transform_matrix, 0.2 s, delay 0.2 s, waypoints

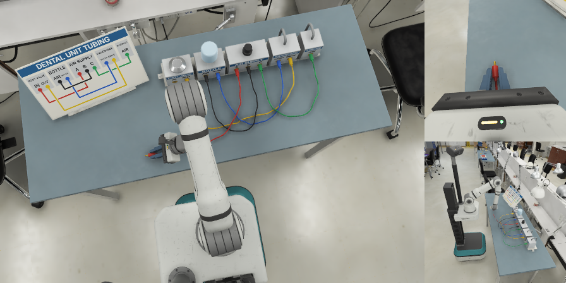R 388 209 33, 0 78 -63, 100 -2 -1, 14. Base. Camera 108 18 1367, 21 -3 -98, -16 -99 0
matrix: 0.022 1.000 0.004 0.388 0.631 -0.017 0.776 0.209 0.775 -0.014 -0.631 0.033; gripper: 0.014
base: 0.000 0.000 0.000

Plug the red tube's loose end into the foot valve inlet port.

matrix: 0.188 0.959 0.211 0.426 0.604 -0.283 0.745 0.186 0.775 -0.013 -0.632 0.071; gripper: 0.000
